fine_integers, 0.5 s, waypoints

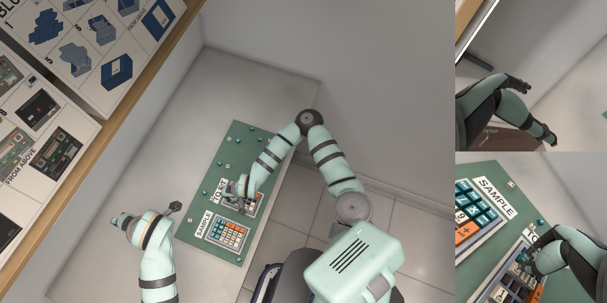R 440 -219 899, -21 -4 -98, 98 -2 -21, 6, tips 13 26 104, 13 52 105, 6 37 59. L 568 71 1302, 0 0 -100, -100 0 0, 81, tips 13 10 103, 18 -89 104, 3 -90 105. Base. Camera 262 160 2113, 20 -41 -89, -92 -40 -3
43962,-21866,89909,-21437,-21066,2695,558,1266,2627,10440,1311,5237,10549,560,3654,5859,56757,7081,130150,-22189,22179,12,8060,1274,1031,10332,1779,-8904,10425,345,-8954,10524,0,0,0

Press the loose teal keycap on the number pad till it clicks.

43723,-21936,90647,-21500,-21166,2168,1695,1260,1848,10437,1320,5916,10537,558,3653,5990,56753,7065,130162,-22185,22176,2,8060,1274,1031,10332,1779,-8904,10425,345,-8954,10524,-12,6,0
